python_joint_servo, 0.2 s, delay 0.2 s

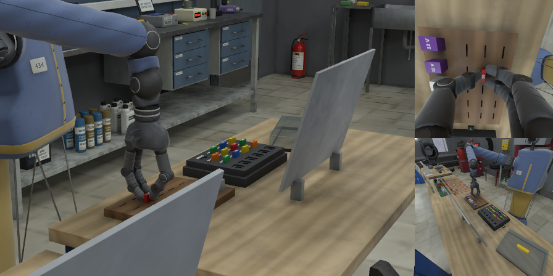R joints 127 58 -131 125 -73 10 -14, 606 -384 49, 0 0 -100, -97 26 0, 6, tips 0 -15 177, 15 13 178, -15 13 178. Torso joints 598. Base. Camera 1141 -1853 624, -25 93 -27, 97 26 1
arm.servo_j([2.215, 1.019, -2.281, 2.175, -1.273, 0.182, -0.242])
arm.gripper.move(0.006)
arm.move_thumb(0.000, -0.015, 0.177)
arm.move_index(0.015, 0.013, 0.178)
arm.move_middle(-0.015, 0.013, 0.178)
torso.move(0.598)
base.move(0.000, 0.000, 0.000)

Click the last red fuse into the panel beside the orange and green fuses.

arm.servo_j([2.277, 0.995, -2.259, 2.181, -1.306, 0.254, -0.217])
arm.gripper.move(0.000)
arm.move_thumb(0.000, -0.009, 0.174)
arm.move_index(0.015, 0.008, 0.176)
arm.move_middle(-0.015, 0.008, 0.176)
torso.move(0.599)
